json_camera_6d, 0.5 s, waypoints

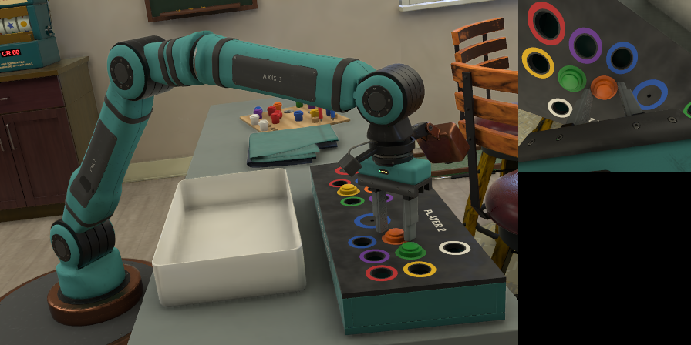R 225 92 923, 12 94 32, -65 -17 74, 45. Base. Camera 1238, -12 -94 -32
{"arm": {"position": [0.225, 0.092, 0.923], "rotation": [-0.749, 0.293, -0.595, -0.652, -0.168, 0.739], "gripper": 0.045}, "base": [0.000, 0.000, 0.000]}

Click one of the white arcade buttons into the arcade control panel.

{"arm": {"position": [0.206, 0.035, 0.975], "rotation": [-0.755, 0.291, -0.588, -0.646, -0.173, 0.743], "gripper": 0.045}, "base": [0.000, 0.000, 0.000]}
